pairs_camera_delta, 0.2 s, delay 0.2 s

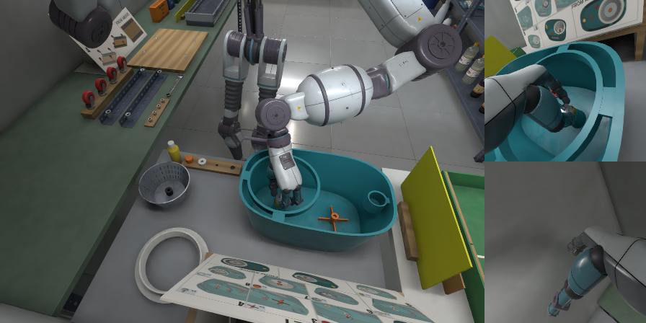R -293 -315 224, 31 93 -20, -92 24 -30, 119, tips 21 -14 152, 30 130 154, 6 130 155. L 114 104 762, 0 64 77, -46 -68 57, 20, tips 28 -38 153, 30 -82 155, 1 -74 154. Camera 749, -2 -63 -78

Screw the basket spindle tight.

R: position x=+0 y=+0 z=+0 thumb thumb_x=+0 thumb_y=+0 thumb_z=+0 | L: position x=+0 y=+0 z=+0 grip=-17 thumb thumb_x=-6 thumb_y=-7 thumb_z=-1 index index_x=+1 index_y=+8 index_z=-1 middle middle_x=+6 middle_y=+2 middle_z=-1
